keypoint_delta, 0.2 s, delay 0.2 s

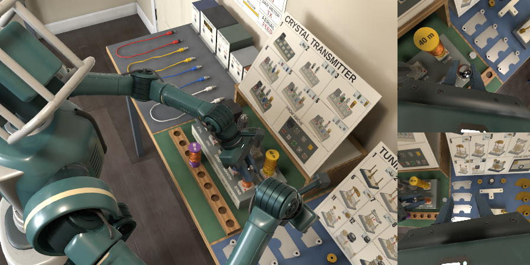R 234 808 451, 44 83 33, 60 0 -80, 48. L 150 949 653, 46 85 -24, -47 0 -88, 26. Base. Camera 1080, 0 76 65, 100 0 0

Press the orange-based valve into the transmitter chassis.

R500500500 L499497501494500487508500513 B500500500
